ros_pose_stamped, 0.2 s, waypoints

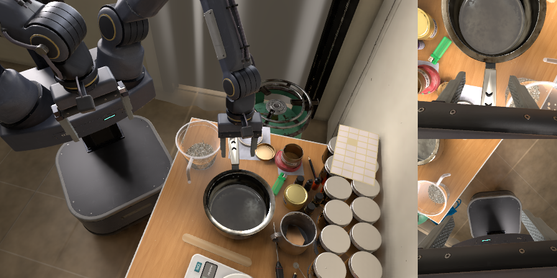R 386 38 898, 0 0 -100, 0 -100 0, 110. L 481 333 694, 18 -10 -98, -47 -88 0, 70. Camera 858 51 1387, -53 27 -80, 49 87 -3
right_pose: {position: {x: 0.3857, y: 0.0380, z: 0.8983}, orientation: {x: 1.000, y: 0.001, z: -0.001, w: 0.001}}
right_gripper: {position: 0.1100}
left_pose: {position: {x: 0.4807, y: 0.3333, z: 0.6936}, orientation: {x: 0.965, y: -0.242, z: 0.099, w: 0.025}}
left_gripper: {position: 0.0698}

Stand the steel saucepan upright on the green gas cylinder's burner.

right_pose: {position: {x: 0.3858, y: 0.0380, z: 0.8983}, orientation: {x: 1.000, y: 0.000, z: -0.001, w: 0.000}}
left_pose: {position: {x: 0.4814, y: 0.3330, z: 0.6915}, orientation: {x: 0.965, y: -0.242, z: 0.099, w: 0.026}}
